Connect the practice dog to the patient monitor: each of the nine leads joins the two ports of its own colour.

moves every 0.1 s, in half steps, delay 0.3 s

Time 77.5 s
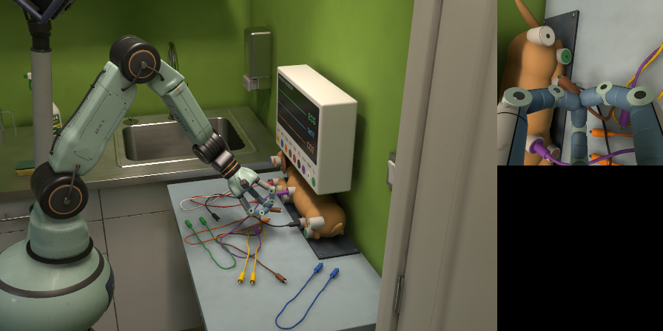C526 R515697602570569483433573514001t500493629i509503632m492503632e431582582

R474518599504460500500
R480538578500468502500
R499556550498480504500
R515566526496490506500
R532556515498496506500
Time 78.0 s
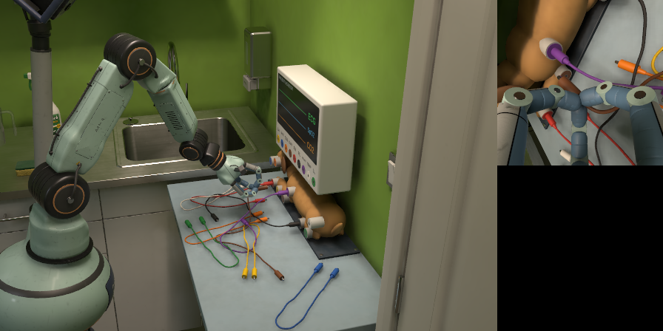C526 R506698633573566516435575488001t500493629i509503633m492504632e427582588

R540538511
R534522507
R524512507
hold
R504502500
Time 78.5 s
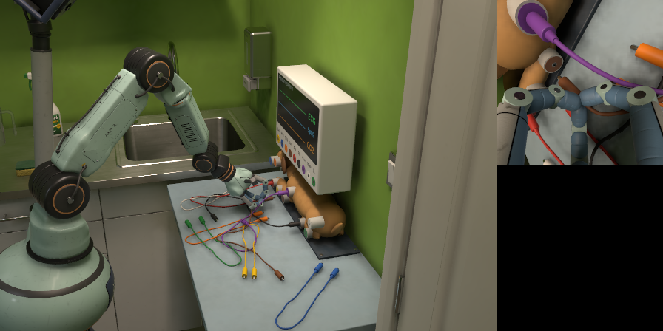C526 R512712639569569519433572481001t500493629i509503633m492504632e437592595

hold
hold
hold
hold
hold
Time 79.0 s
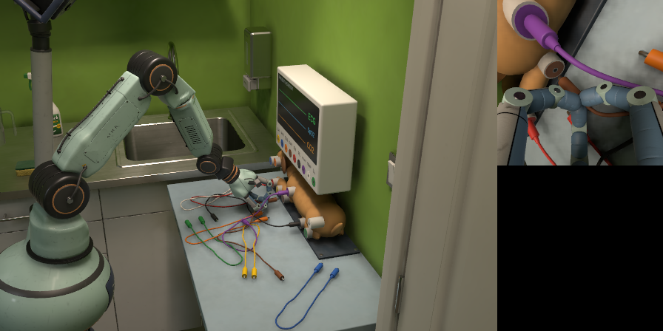C526 R514713640569569520433572482001t500493629i509503633m492503632e439594596

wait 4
R506498500498506502500
R512496502498508502500
R514498506498506502500
R512504506
R512504506
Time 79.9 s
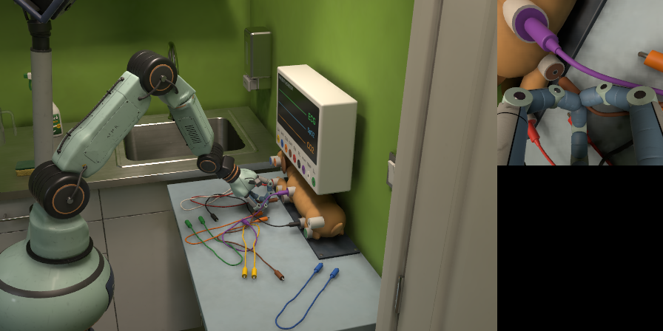C526 R515713640569570517432571483001t500493629i509503633m492503632e439594596

R512502506
R516500504
R522500505
R528498507
R534498509i485493489
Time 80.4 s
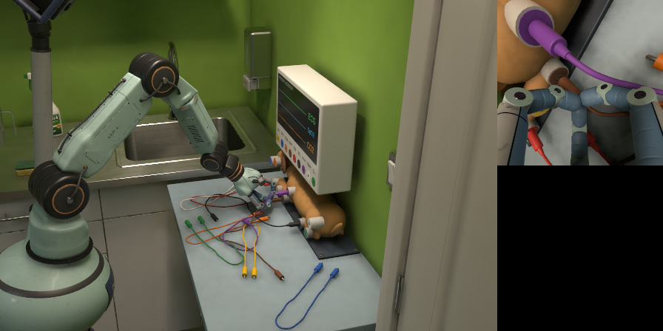C526 R517713641569571515431571483001t500493629i509503633m492504632e440596597

R534500509
R534500509
R526504507
R518504504
R508504502
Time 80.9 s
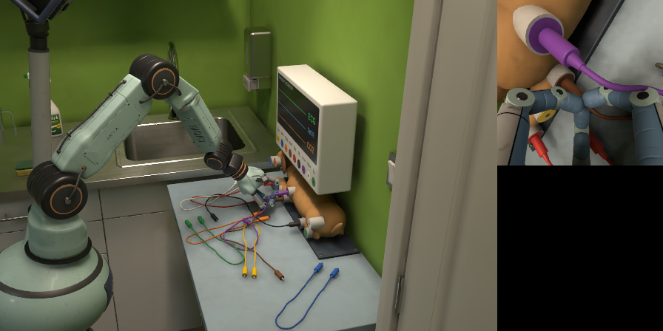C526 R520712642569571515431570483002t500496627i510506632m492507631e441597597

R500504500
R500504500
hold
hold
R504502500
